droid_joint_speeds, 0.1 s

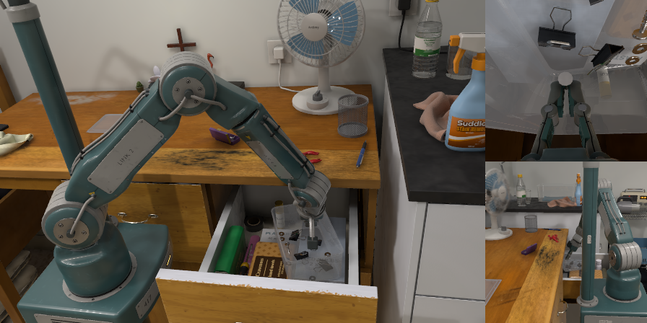R joints -21 43 105 51 36 -121, 475 270 789, -6 47 -88, -99 -16 -2, 4. Camera 559 -594 1514, -23 82 -51, 97 21 -11

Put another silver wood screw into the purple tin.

[0.21, -0.44, 0.11, -0.36, 0.31, 0.25, 1.00]
